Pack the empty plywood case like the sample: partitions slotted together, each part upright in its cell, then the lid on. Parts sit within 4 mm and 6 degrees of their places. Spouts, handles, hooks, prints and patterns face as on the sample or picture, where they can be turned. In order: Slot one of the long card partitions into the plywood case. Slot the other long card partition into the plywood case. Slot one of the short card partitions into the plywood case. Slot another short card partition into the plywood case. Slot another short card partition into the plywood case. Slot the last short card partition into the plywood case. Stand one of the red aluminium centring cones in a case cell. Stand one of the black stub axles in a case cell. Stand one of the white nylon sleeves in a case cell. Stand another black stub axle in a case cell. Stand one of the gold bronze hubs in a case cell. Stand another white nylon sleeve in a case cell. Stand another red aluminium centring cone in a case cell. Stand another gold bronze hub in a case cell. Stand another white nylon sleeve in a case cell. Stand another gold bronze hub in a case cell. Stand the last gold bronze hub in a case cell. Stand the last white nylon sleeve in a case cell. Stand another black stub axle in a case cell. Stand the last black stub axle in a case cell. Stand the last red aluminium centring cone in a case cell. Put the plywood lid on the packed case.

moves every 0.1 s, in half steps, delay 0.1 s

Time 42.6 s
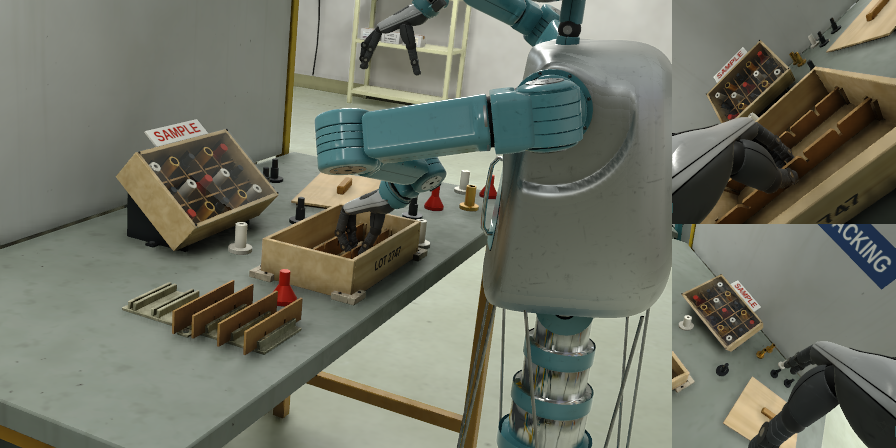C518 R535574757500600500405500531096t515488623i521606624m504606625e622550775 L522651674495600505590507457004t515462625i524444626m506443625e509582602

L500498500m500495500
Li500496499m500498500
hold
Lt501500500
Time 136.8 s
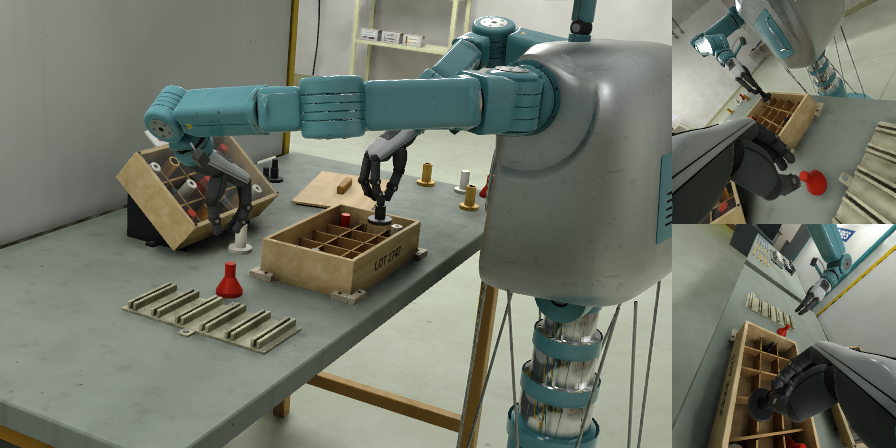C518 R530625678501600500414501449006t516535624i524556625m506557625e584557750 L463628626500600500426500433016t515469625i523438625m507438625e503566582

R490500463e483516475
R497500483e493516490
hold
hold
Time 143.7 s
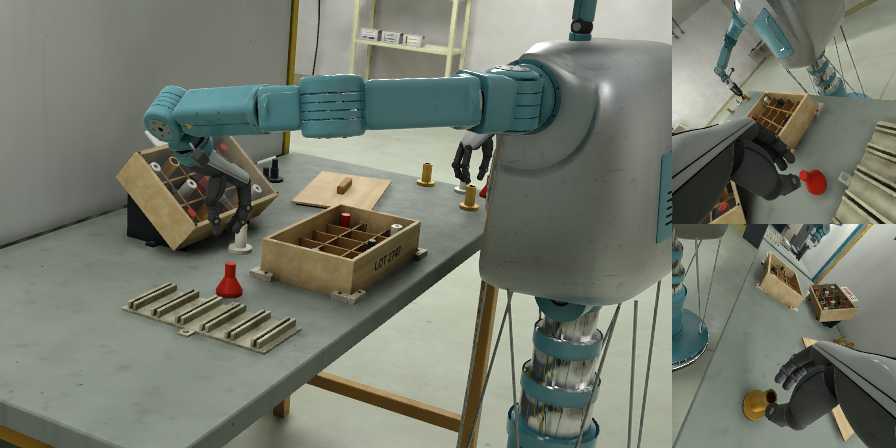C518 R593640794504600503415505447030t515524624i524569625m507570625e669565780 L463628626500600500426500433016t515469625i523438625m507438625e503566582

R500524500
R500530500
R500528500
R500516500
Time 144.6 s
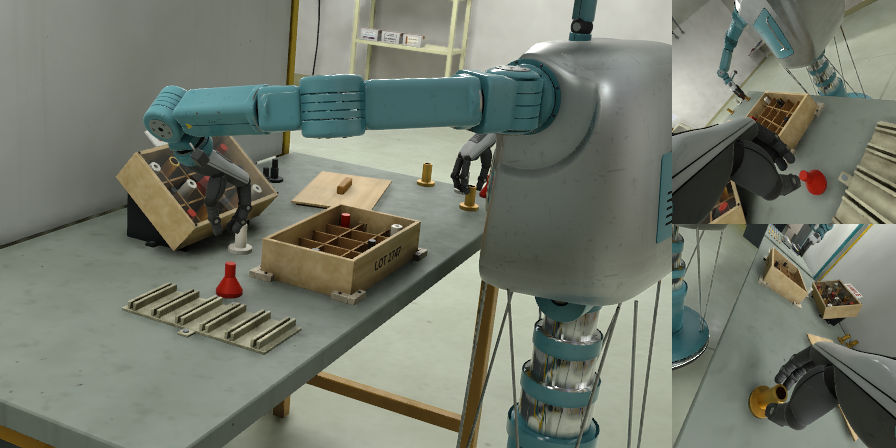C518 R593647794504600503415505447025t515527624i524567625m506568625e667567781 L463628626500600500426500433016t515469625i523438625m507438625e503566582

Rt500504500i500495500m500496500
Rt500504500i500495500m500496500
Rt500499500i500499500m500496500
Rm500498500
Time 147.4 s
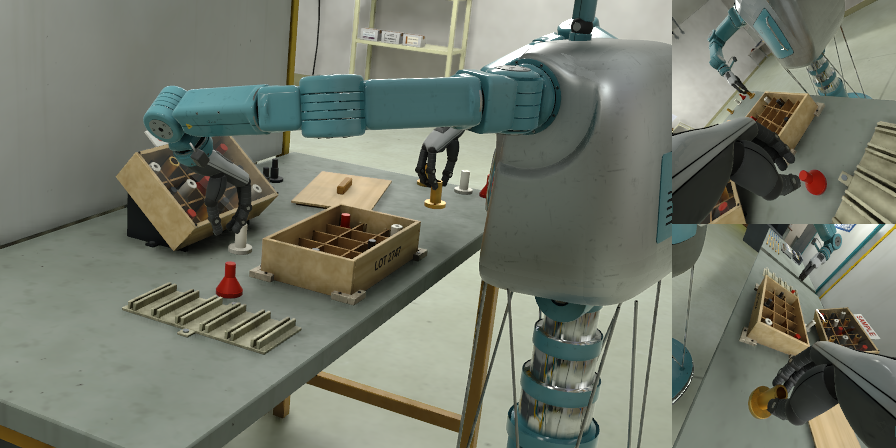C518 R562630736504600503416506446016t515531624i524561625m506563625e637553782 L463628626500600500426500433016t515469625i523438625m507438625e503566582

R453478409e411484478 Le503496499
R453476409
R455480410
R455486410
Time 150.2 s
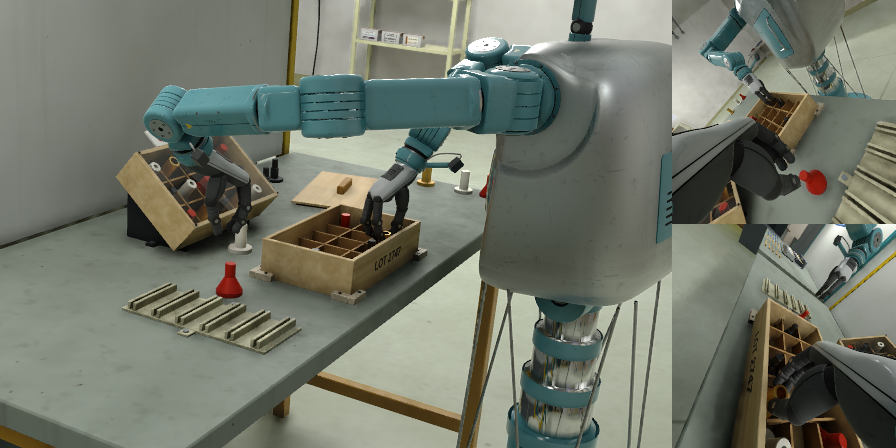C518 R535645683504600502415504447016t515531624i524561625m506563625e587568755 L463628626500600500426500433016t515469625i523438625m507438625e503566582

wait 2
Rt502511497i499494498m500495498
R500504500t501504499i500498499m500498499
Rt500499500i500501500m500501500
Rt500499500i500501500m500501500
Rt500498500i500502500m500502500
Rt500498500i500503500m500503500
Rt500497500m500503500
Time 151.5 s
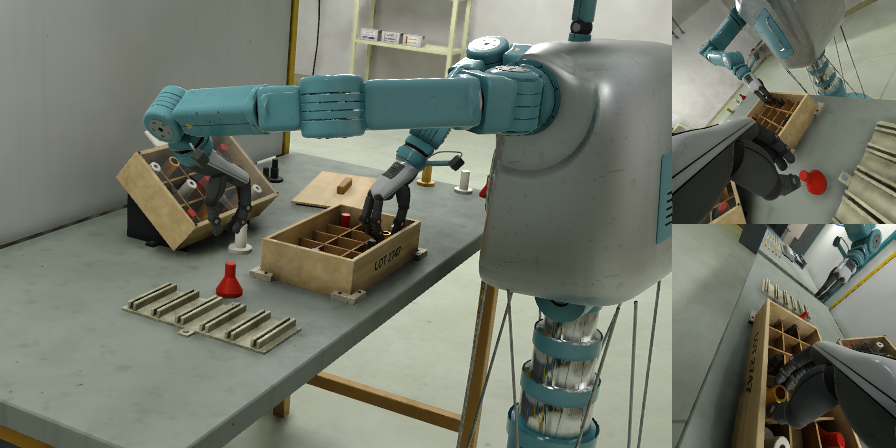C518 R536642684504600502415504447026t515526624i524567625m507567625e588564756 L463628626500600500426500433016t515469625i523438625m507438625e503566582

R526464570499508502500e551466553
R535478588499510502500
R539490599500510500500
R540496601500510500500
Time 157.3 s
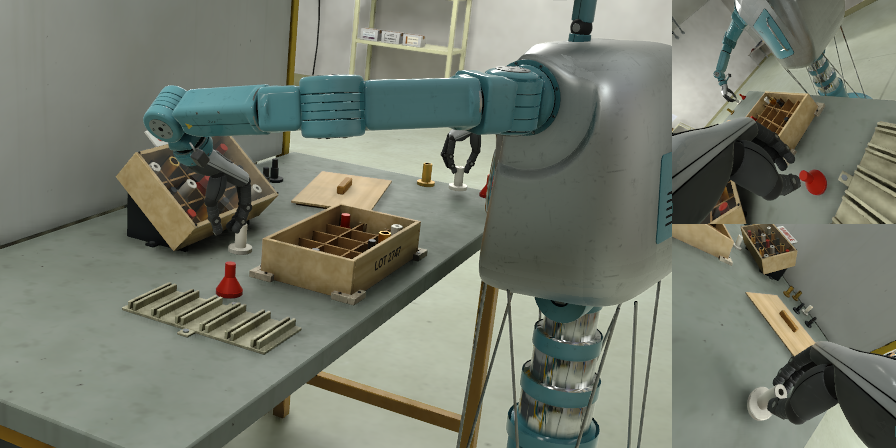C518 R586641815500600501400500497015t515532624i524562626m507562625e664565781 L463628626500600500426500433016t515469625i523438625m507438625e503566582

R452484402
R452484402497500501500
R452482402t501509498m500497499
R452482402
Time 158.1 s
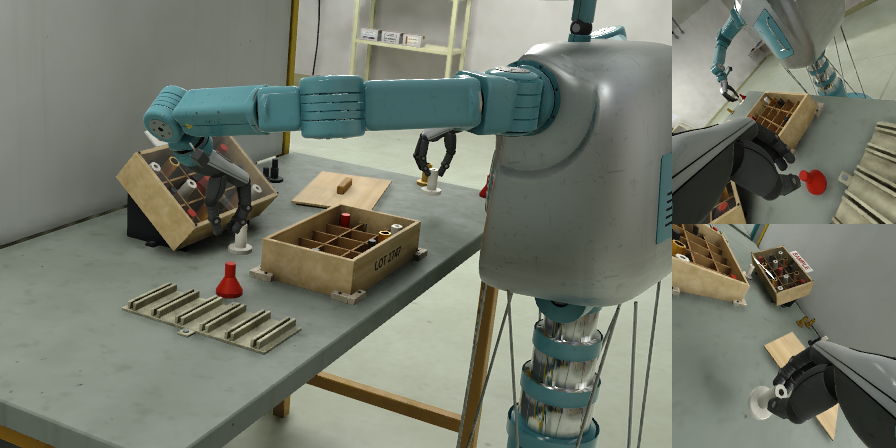C518 R565634773500600501400500496015t515532624i524562625m506561625e655558783 L463628626500600500426500433016t515469625i523438625m507438625e503566582

R452484402
R451484404
R451482404
R451482404
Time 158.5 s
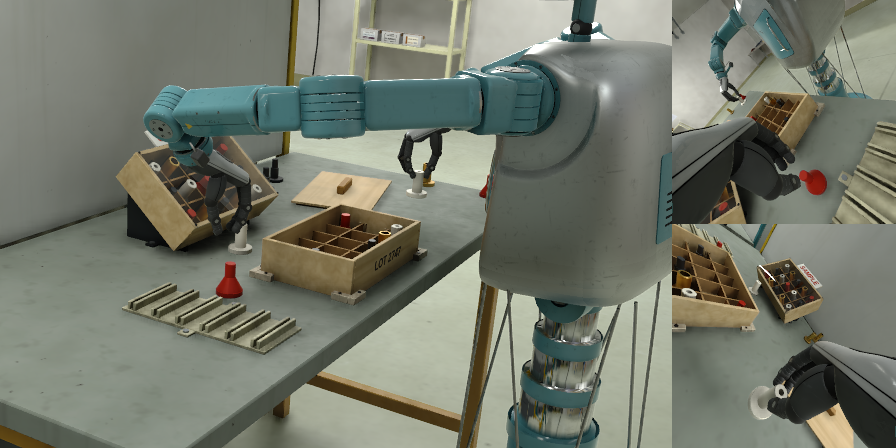C518 R554630752500600501400500497015t515532624i524562625m506561625e640558783 L463628626500600500426500433016t515469625i523438625m507438625e503566582

R453484405e414494486
R453484405e408492476
R451482404e406494469
R452484402e407498463
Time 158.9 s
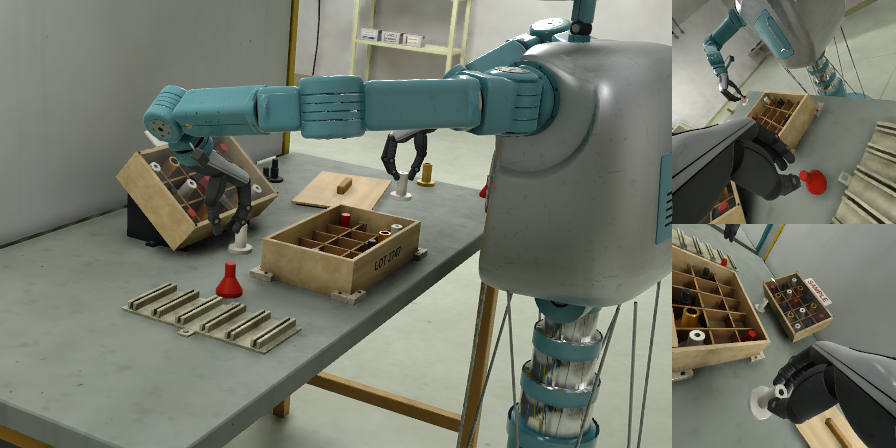C518 R543626731500600500400500497015t515532624i524562625m506561625e620556778 L463628626500600500426500433016t515469625i523438625m507438625e503566582

R454488403t500508498e407500454
R451490404e410498447
R451494404
R453500405
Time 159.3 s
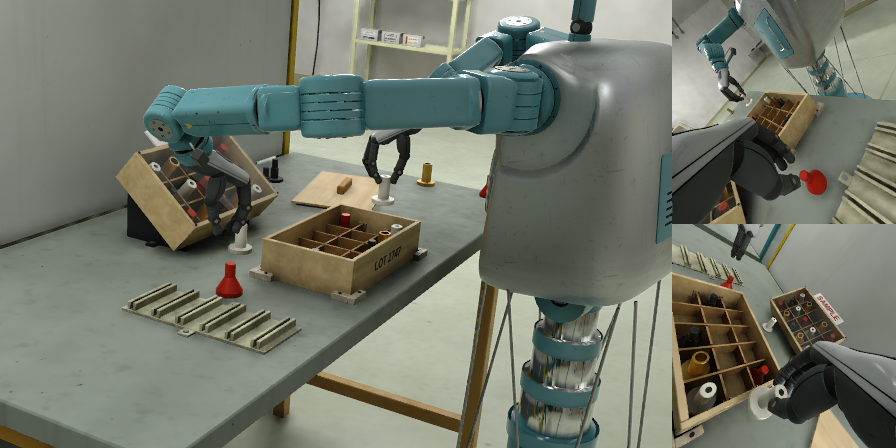C518 R532624710500600500400500497015t515532624i524562625m506562625e600556767 L463628626500600500426500433016t515469625i523438625m507438625e503565582

R455502410
R459502420e439506436
R470502439
R480502461
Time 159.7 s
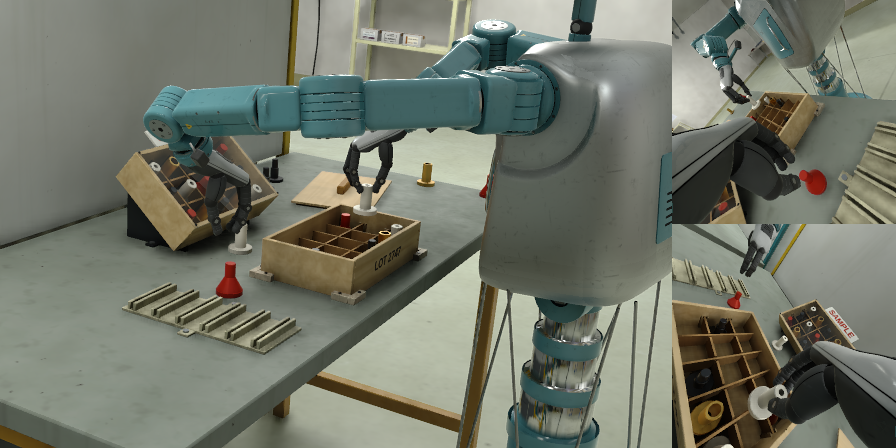C518 R523625693500600500400500497015t515532624i524562625m506562625e586558754 L463628626500600500426500433016t515469625i523438625m507438625e503566582

R490500483
hold
R500500500
hold
R500502500
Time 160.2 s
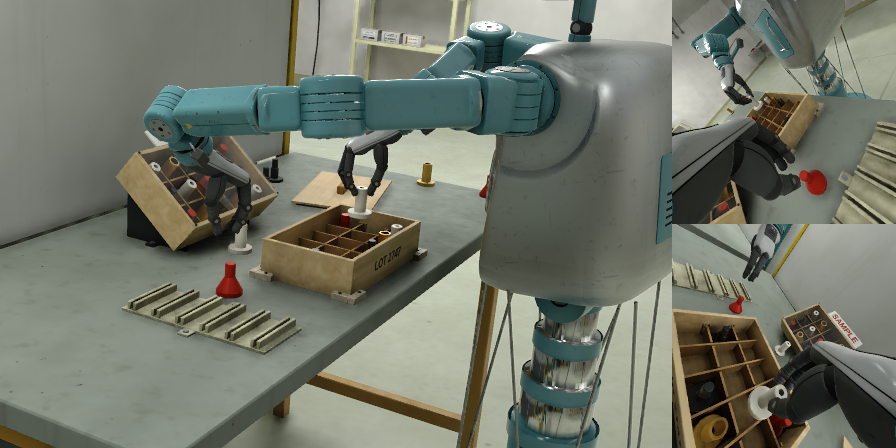C518 R522625690500600500400500497015t515532624i524562625m506562625e585559752 L463628626500600500426500433016t515469625i523438625m507438625e503566582

R500512500
R500526500501498498500
R502542501
R502556501
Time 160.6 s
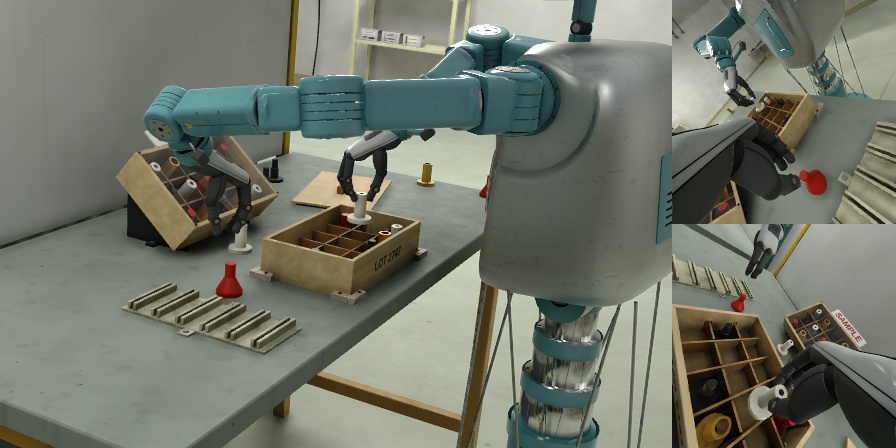C518 R522630690501600501400501496015t515532624i524562625m506562625e584562752 L463628626500600500426500433016t515469625i523438625m507438625e503566582

R500560500e496534494
R500556500
R500544500
R500530500
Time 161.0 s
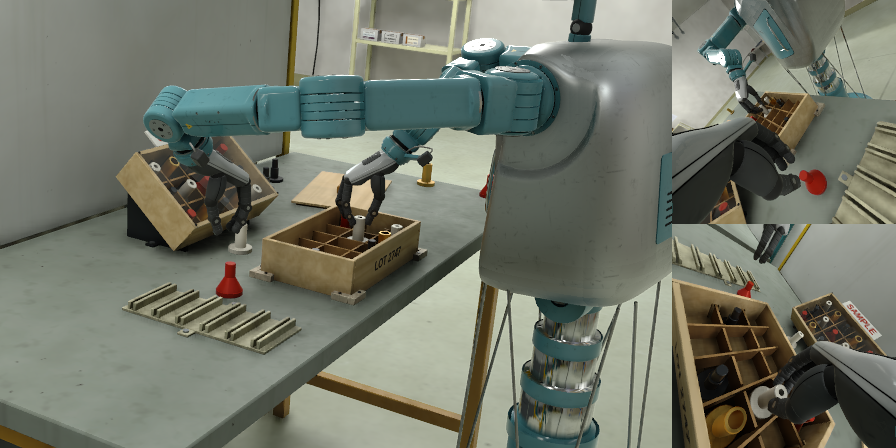C518 R522642690501600500400501496015t515532624i524562625m506562625e584570750 L463628626500600500426500433016t515469625i523438625m507438625e503566582

R500520500
R500514500
hold
hold
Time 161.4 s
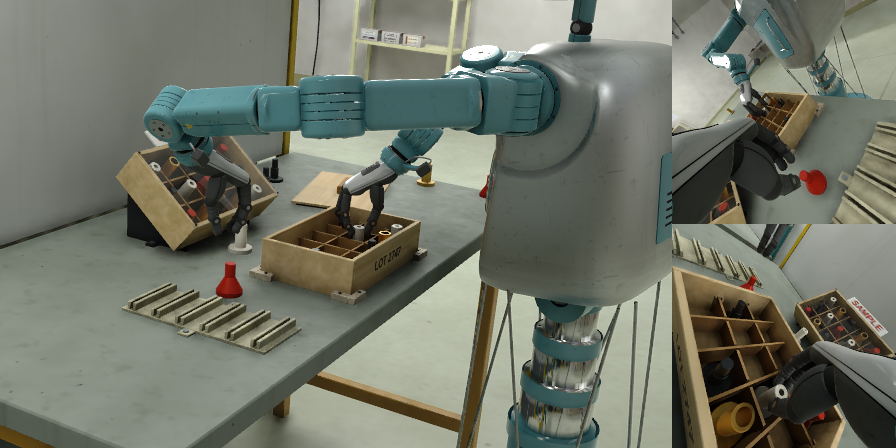C518 R522645690501600500400501496015t514532624i524562625m506562625e584572750 L463628626500600500426500433016t515469625i523438625m507438625e503566582

Rt500506498i499496499m500498499
R500504500t500502500i500499500m500499500
Rt500499500i500501500m500501500
Rt500499500i500501500
Rt500498500i500502500m500502500
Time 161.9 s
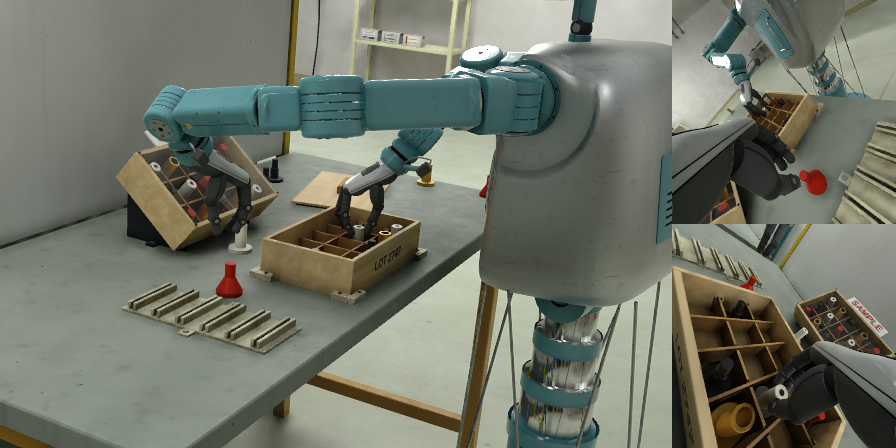C518 R522645690501600500400501496017t514530625i524563625m506562625e584572750 L463628626500600500426500433016t515469625i523438625m507438625e503566582

Rt500498500i500503500m500503500
Rt500498500m500503500
R500492500t501498500i500501500
R501476503
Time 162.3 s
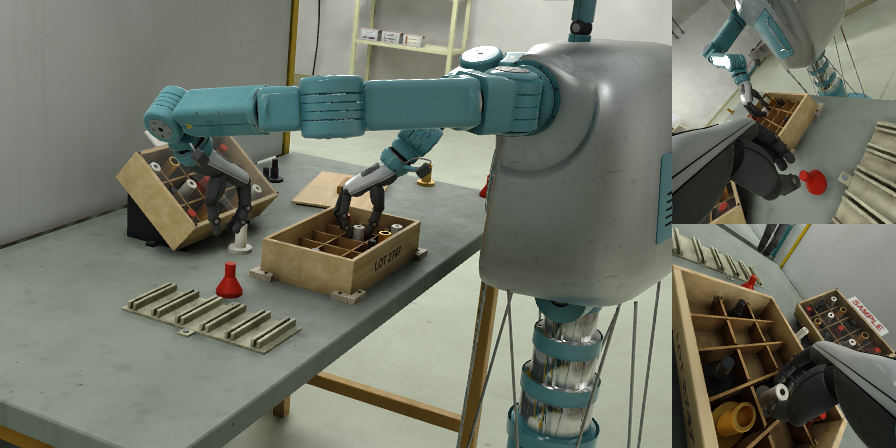C518 R522645690501600501400501496022t514528625i524566625m506565625e584572750 L463628626500600500426500433016t515469625i523438625m507438625e503566582

R506462511
R516456527e519462530
R530460546498498499500e535460549
R544476568498496499500e553472563
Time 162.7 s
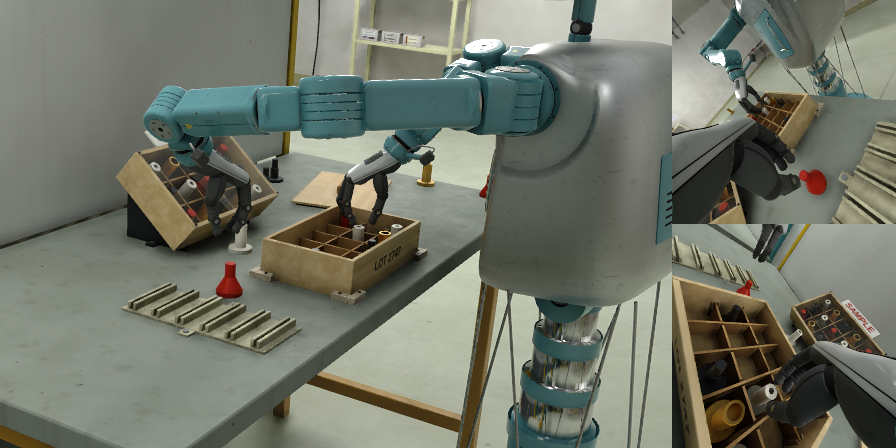C518 R525637694500600500400500496023t515527625i524566625m506566625e588565756 L463628626500600500426500433016t515469625i523438625m507438625e503566582

R553492583500496500500e569482572
R555498588500494500500e578486570
R557500589e583486563
R557500589501496498500e587486556
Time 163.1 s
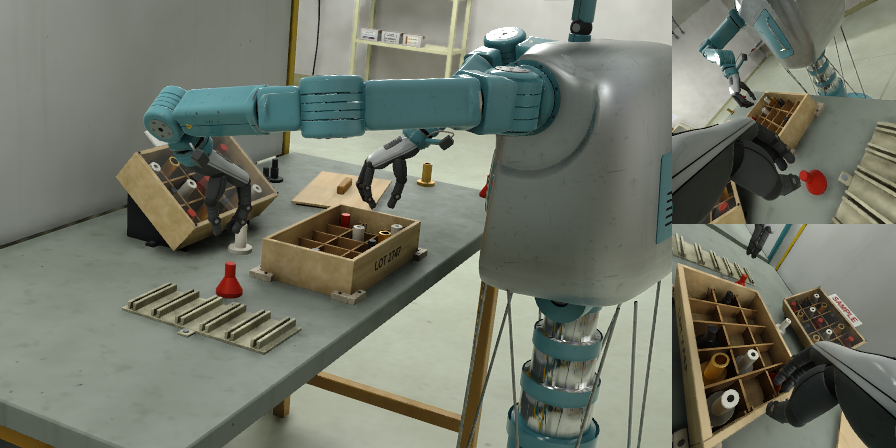C518 R536635712500600500400500492023t515527625i524566625m506566625e605562771 L463628626500600500426500433016t515469625i523438625m507438625e503566582

R555504588501494498500e590488549
R555504588e591484541
R555502588500496500500
R555502588500494500500
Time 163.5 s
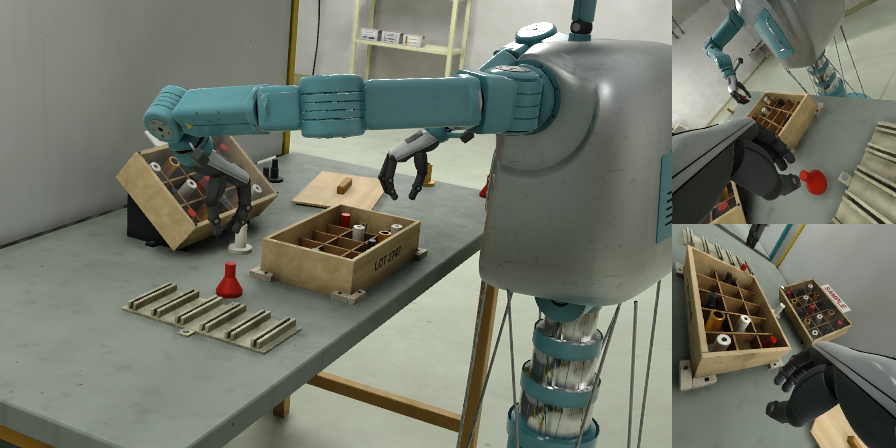C518 R549636731500600500401500489023t515527625i524566625m506566625e626559780 L463628626500600500426500433016t515469625i523438625m507438625e503566582

R555504588
R555504588501496498500e593496513
R555502588501494498500e600512507
R555502588500494500500e598520500
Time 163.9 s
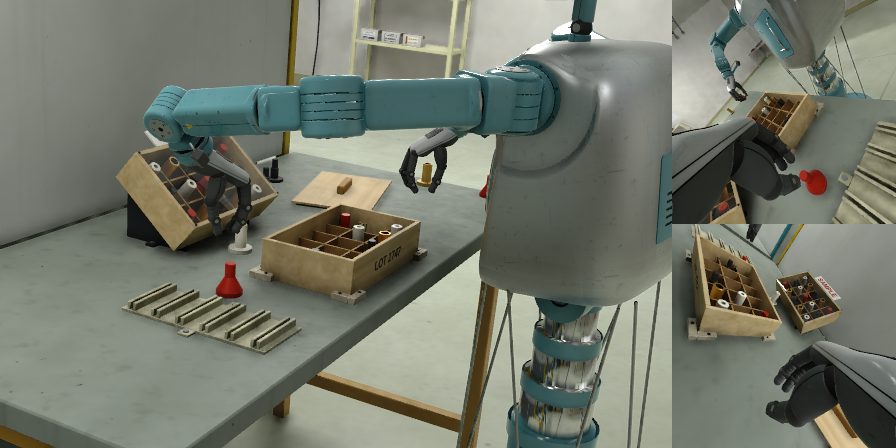C518 R561636750500600500401500485023t515527625i524566625m506566625e647559783 L463628626500600500426500433016t515469625i523438625m507438625e503566582

R557504589500496500500e590516494
R557506589501496498500e572510491
R555502588501494498500
R555502588502494501500
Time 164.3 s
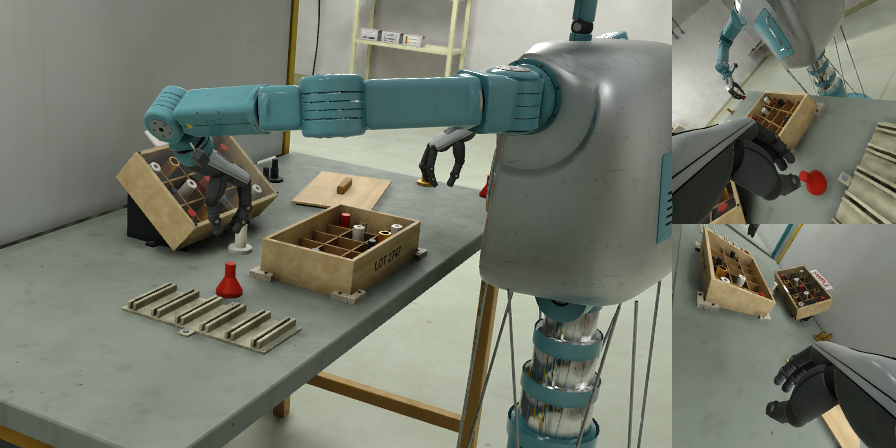C518 R574637769501600499402500482023t515527625i524566625m506566625e664561781 L463628626500600500426500433016t515469625i523438625m507438625e503565582

R557504589502494501500
R557504589501494498500
R555504588501494498500
R555502588500494500500
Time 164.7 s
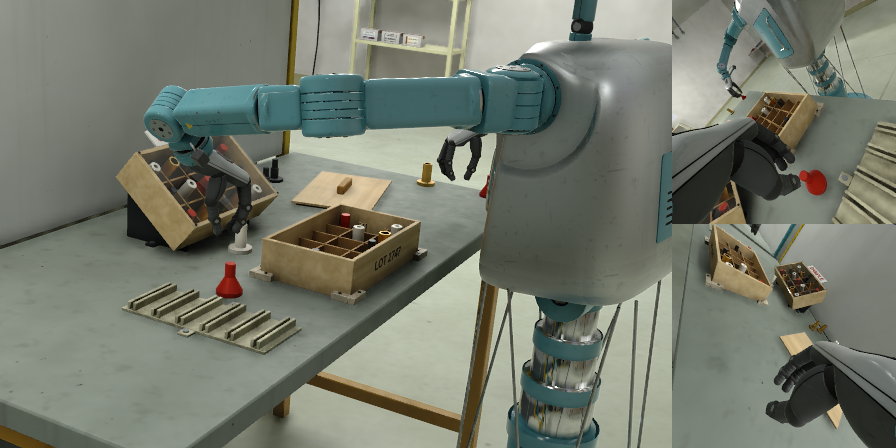C518 R586638789500600500402500478023t515527625i524566625m506566625e674564778 L463628626500600500426500433016t515469625i523438625m507438625e503565582

R556502586500494500500
R556504586
R553504587501496498500
R553504587501494498500e479500508
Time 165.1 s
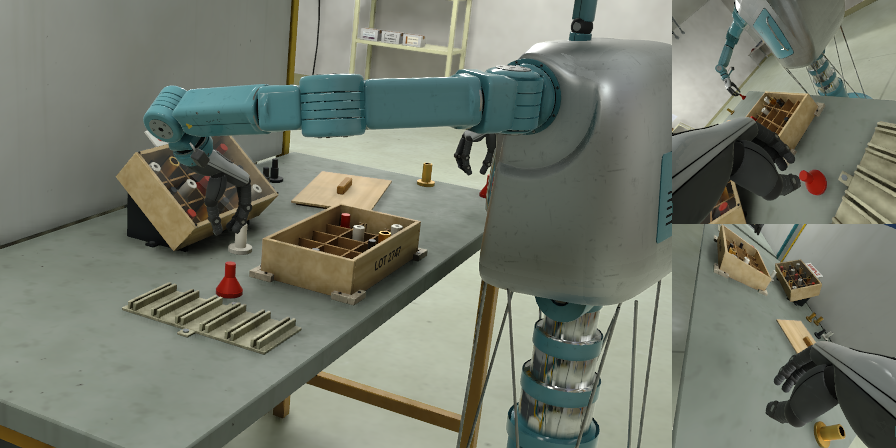C518 R599638807500600499403500475023t515527625i524566625m506566625e674566778 L463628626500600500426500433016t515469625i523438625m507438625e503565582

R548502578502494501500e474498510
R539500565502496501500
R529504543
R517510525
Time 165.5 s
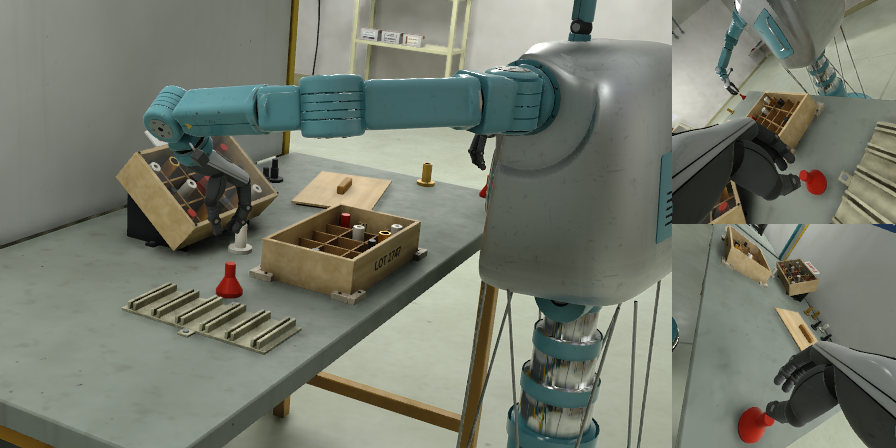C518 R608639823500600499404499471023t515527625i524566625m506566625e669566780 L463628626500600500426500433016t515469625i523438625m507438625e503566582

R508512512
hold
R499502502
hold
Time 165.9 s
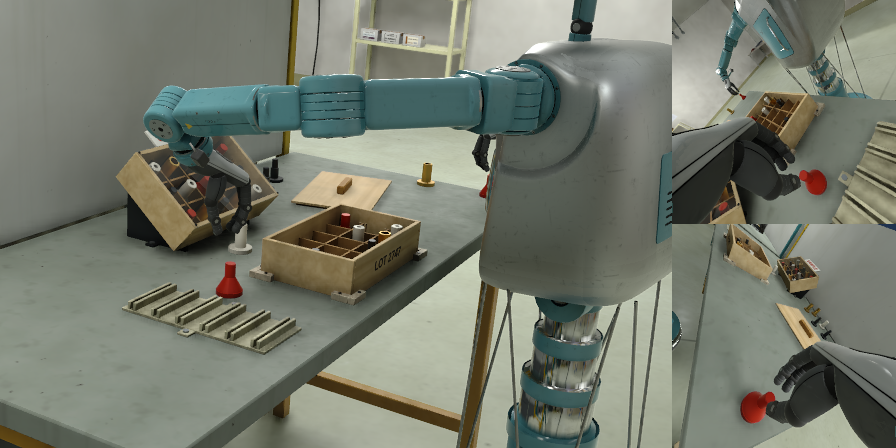C518 R610640825500600499404500471023t515527625i524566625m506566625e668567780 L463628626500600500426500433016t515469625i523438625m507438625e503566582

R500500500
R500506500
R502518501500498500500
R500528500
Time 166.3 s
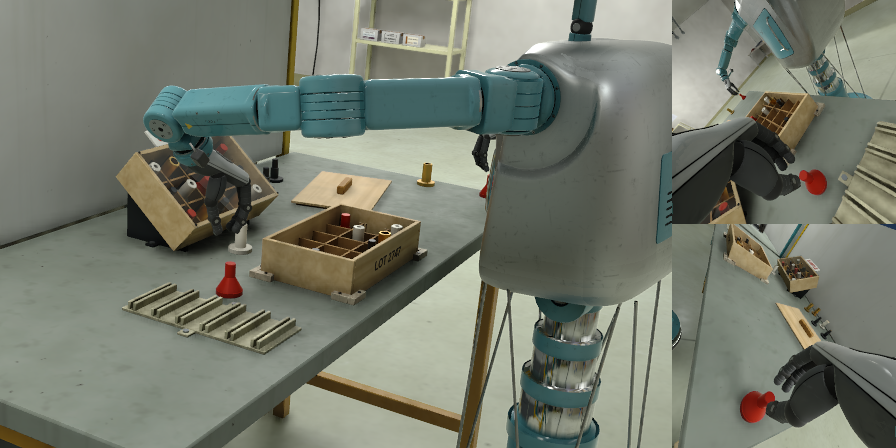C518 R610641825500600500404500471023t515527625i524566625m506566625e667568781 L463628626500600500426500433016t515469625i523438625m507438625e503566582

R500530500
R501524498
R501512498502500501500
R500502500
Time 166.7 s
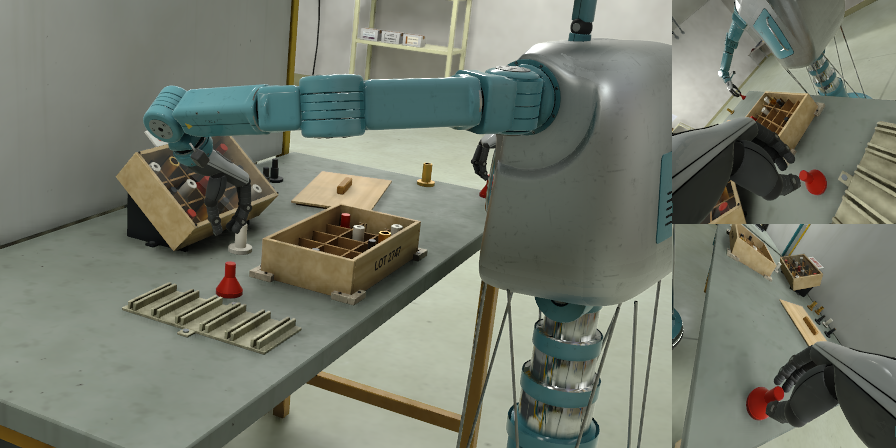C518 R610647825500600500404500471023t515527625i524566625m506566625e665570781 L463628626500600500426500433016t515469625i523438625m507438625e503566582

hold
Rt500507500i500495500m500496500
hold
Rt500506500i500495500m500496500
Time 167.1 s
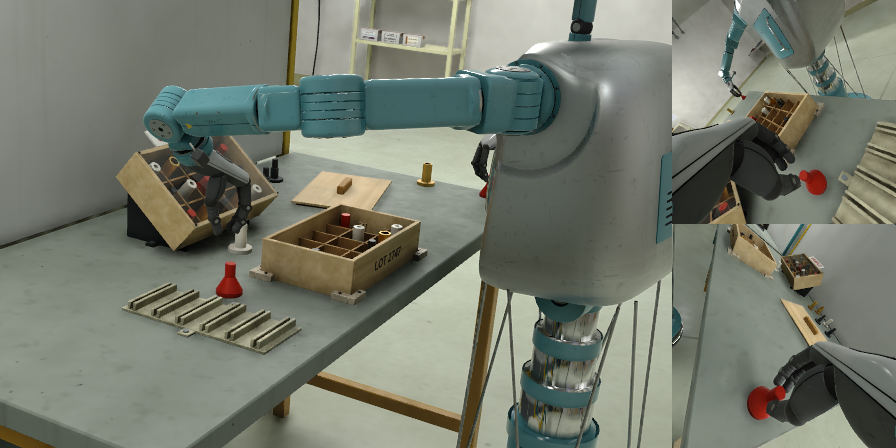C518 R610647825500600500404500470016t515532625i524562625m506563625e666570781 L463628626500600500426500433016t515469625i523438625m507438625e503566582

Rt500504500i500495500m500496500
Rt500500499i500499500m500496501
Ri500500499m500495500
Rt501507498i499497499m500500499
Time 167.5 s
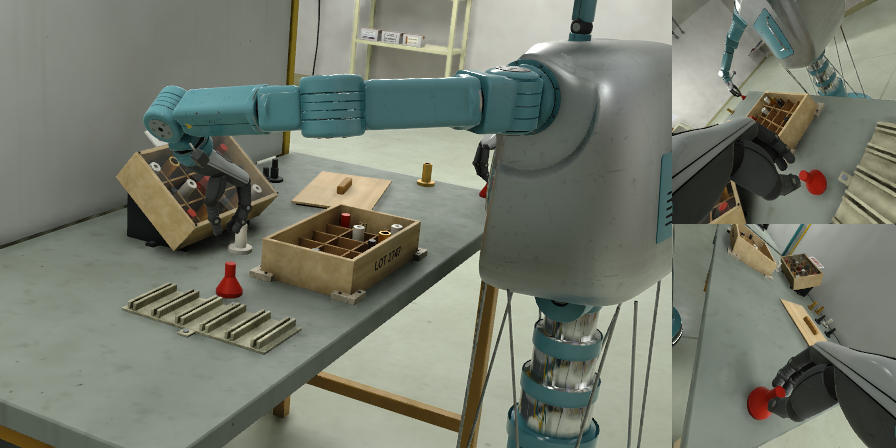C518 R610647825500600500404500470014t515531625i524561626m506559626e666570781 L463628626500600500426500433016t515469625i523438625m507438625e503566582

Rt501512497i499495499m500499498
Rt501510498m500500499
Rm500498499
hold
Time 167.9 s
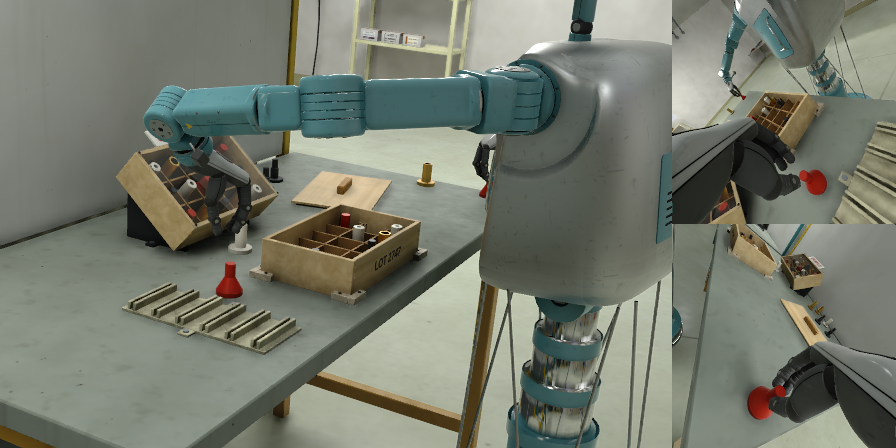C518 R610647825500600500404500470012t515534624i524560626m506561625e666570781 L463628626500600500426500433016t515469625i523438625m507438625e503566582

Rm500497499
hold
R500496500
R500490500i499495498
R496484494
R488482484t501509498
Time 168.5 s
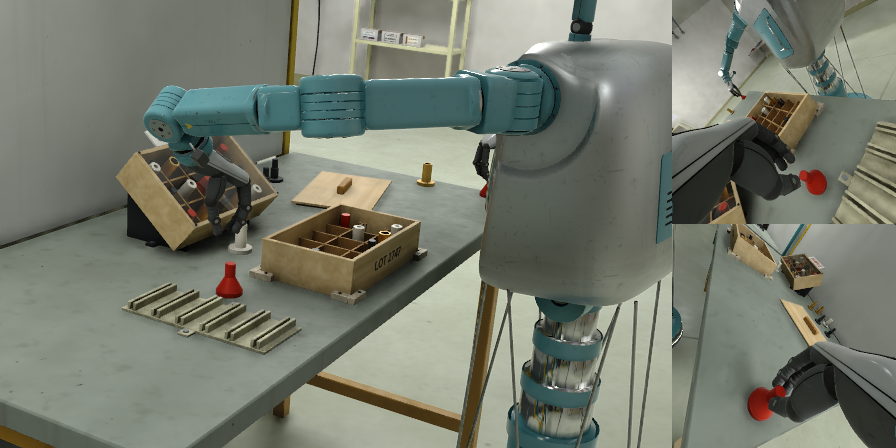C518 R610646825500600500404500470012t515534625i524560626m506561625e667569781 L463628626500600500426500433016t515469625i523438625m507438625e503566582

R478484466
R465484445i499494498m500497498
R456484428t502510497m500496498
R449484418
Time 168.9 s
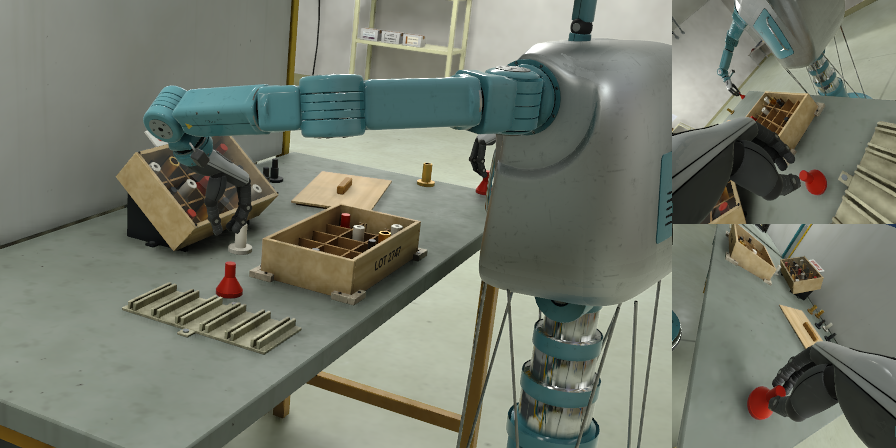C518 R604642816500600500404500470011t514534625i524560625m506560625e672567779 L463628626500600500426500433016t515469625i523438625m507438625e503566582

R445484412
R444482409
R444482409
R446484410e486484507
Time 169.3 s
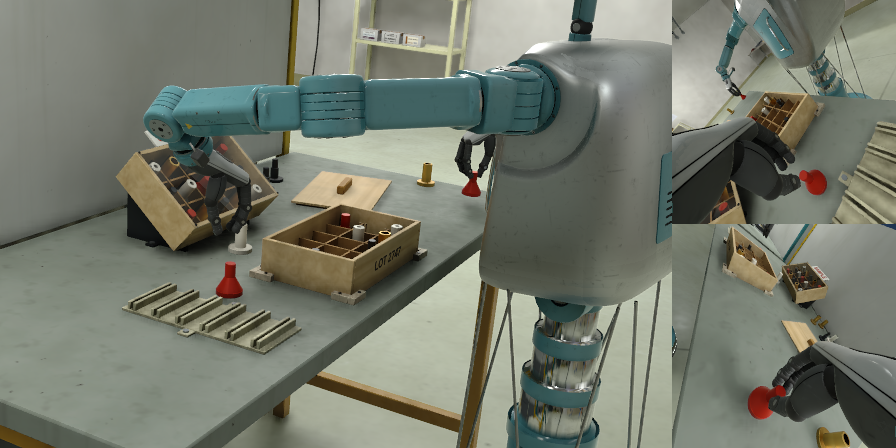C518 R592639797500600501404500470011t515534625i524560625m507560625e674565778 L463628626500600500426500433016t515469625i523438625m507438625e503566582

R445484412e479484508
R443482411e469486510
R444484409
R446484410
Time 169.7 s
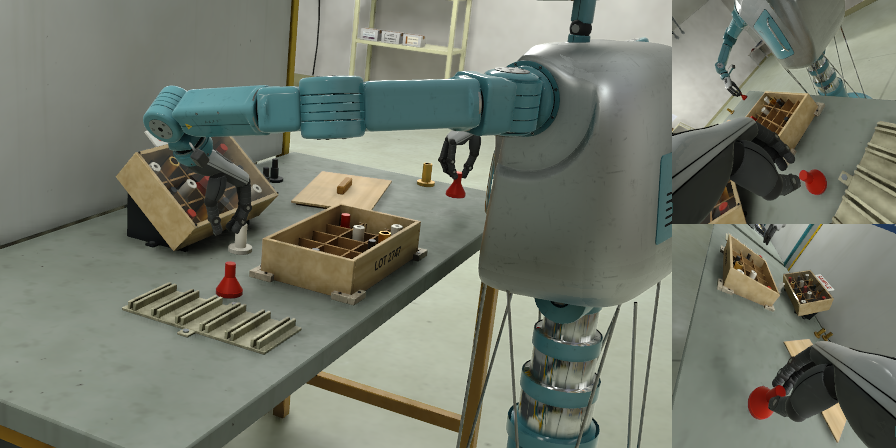C518 R579635778500600501405500470011t515534625i524560625m507560625e667562781 L463628626500600500426500433016t515469625i523438625m507438625e503566582

R446484410
R443482411
R443482411
R446484410e421484504
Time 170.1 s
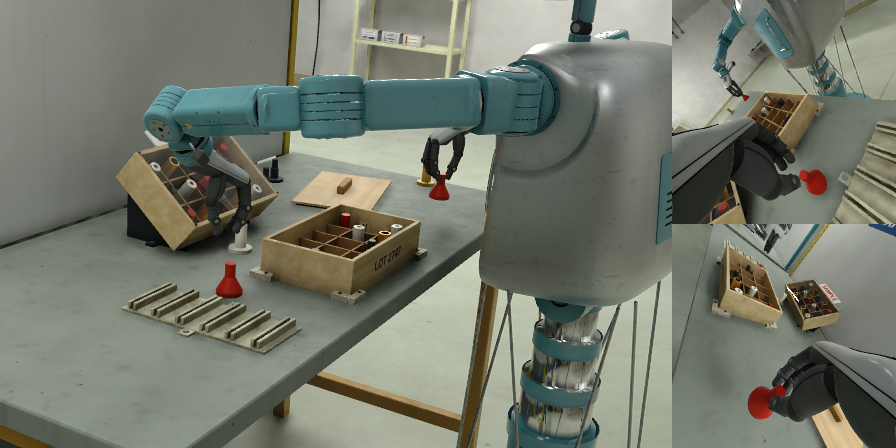C518 R567632759500600501405500470011t515534625i524560625m507560625e653559783 L463628626500600500426500433016t515469625i523438625m507438625e503566582

R446484410e417486500
R445484412e411492493
R445484412e407494487
R443482411e405496482
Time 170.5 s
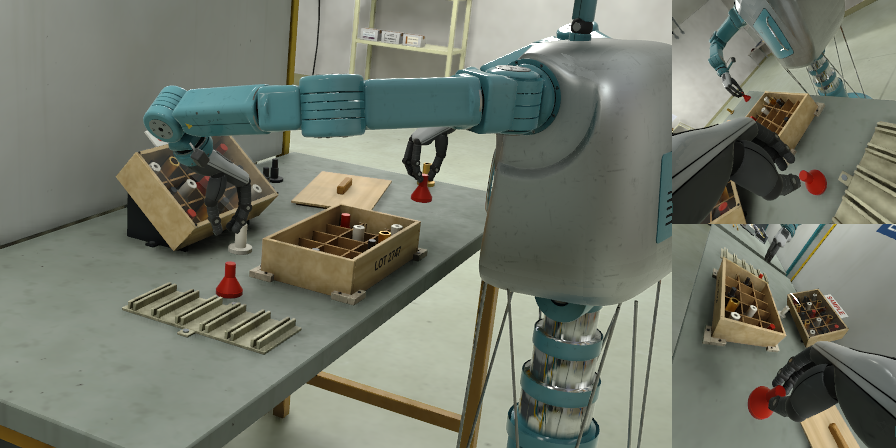C518 R555628739500600501405500470011t515534625i524560625m507560625e634556782 L463628626500600500426500433016t515469625i523438625m507438625e503565582

R445484412e406500476
R445484412e405498467
R446486410e408502461
R444490409e407504452
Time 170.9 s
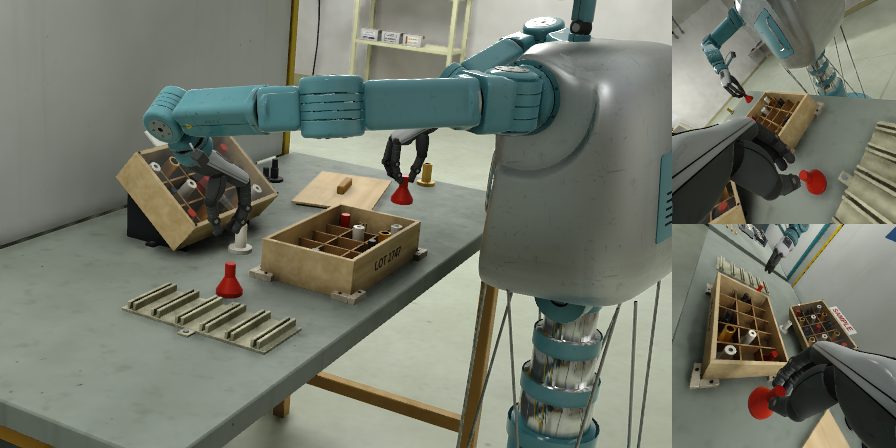C518 R543625720500600501404500470011t515534625i524560625m507560625e613556775 L463628626500600500426500433016t515469625i523438625m507438625e503566582

R443496411e411504445
R443498411e416506438
R446500410e421508432
R446502410e427510428
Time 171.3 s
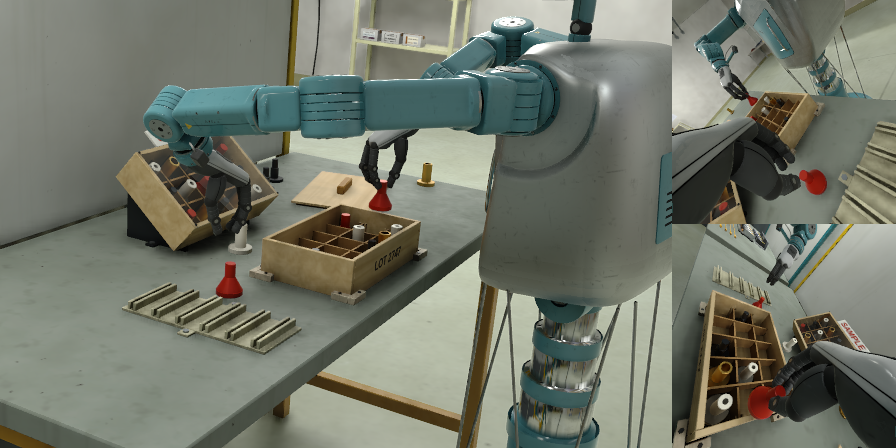C518 R530624700500600500404501470011t515534625i524560625m507560625e594557762 L463628626500600500426500433016t515469625i523438625m507438625e503566582

R446500415e436510428
R450500421e446514430
R459500434e460528443
R472500455e474538460
